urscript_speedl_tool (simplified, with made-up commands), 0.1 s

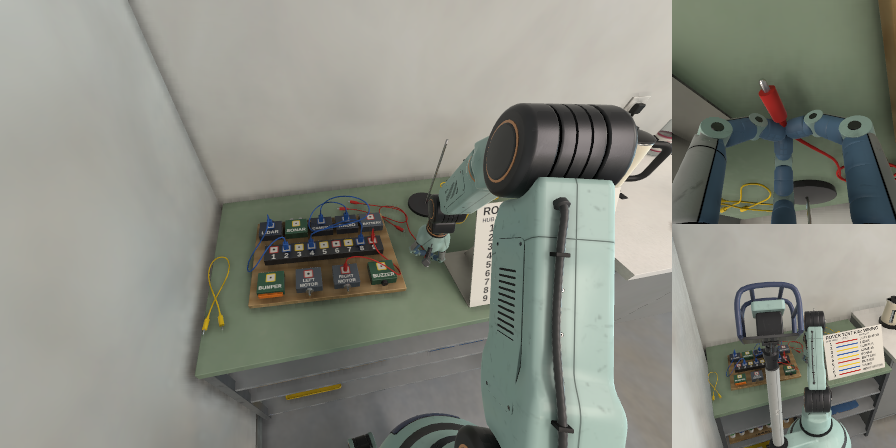R 294 678 506, 10 98 19, -57 -10 81, 0, tips 0 -6 132, 9 4 133, -6 3 133. Base. Camera 1554, 0 73 68, 100 0 0

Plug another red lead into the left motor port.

speedl(in_tool([0.010, -0.011, 0.054, 0.00, 0.00, 0.00]), a=5)
rq_move(255)
set_thumb([0.000, -0.009, 0.010])
set_index([0.000, 0.000, 0.000])
set_middle([-0.010, 0.010, 0.010])
set_base([0.000, 0.000, 0.00])
